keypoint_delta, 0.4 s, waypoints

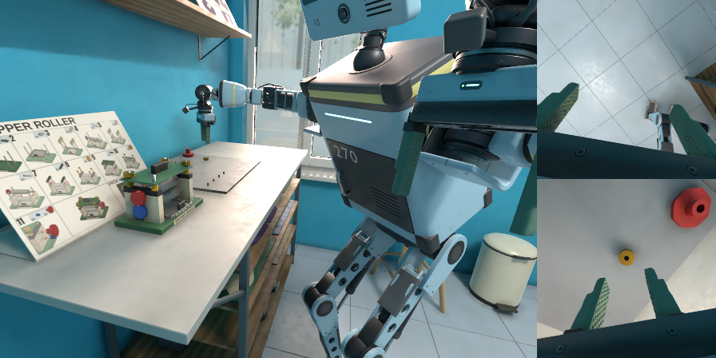R -282 258 1316, -1 100 1, -52 -1 85, 44. L 190 103 265, -14 98 -15, -42 8 90, 110. Base. Camera 370, 1 32 95, 100 -4 0

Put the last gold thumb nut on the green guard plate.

R499585502498500495503502498 L500500500 B500500500
